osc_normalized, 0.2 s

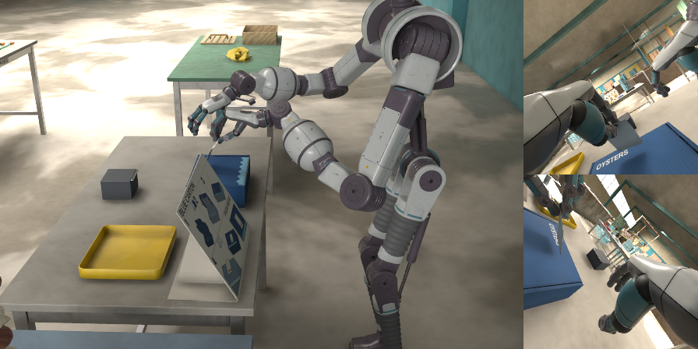R 729 -268 157, 37 -3 -93, 77 57 29, 66, tips 22 15 153, 34 101 155, 9 101 154. L 656 -54 204, 64 -4 -77, -76 5 -64, 0, tips 22 -47 152, 34 -63 155, 9 -66 153. Base. Camera 523 2047 942, -1 -92 -39, -100 2 -1

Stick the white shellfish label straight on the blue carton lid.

[0.000, 0.000, 0.000, 0.000, 0.000, 0.000, -0.10, 0.000, 0.000, 0.000, 0.000, 0.000, 0.000, 0.000, 0.000, 0.000, 0.000, 0.000, 0.000, 0.001, -0.005, 0.001, 1.00, 0.000, 0.000, 0.000, 0.000, 0.000, 0.000, 0.000, 0.000, 0.000, 0.000, 0.000, 0.000]
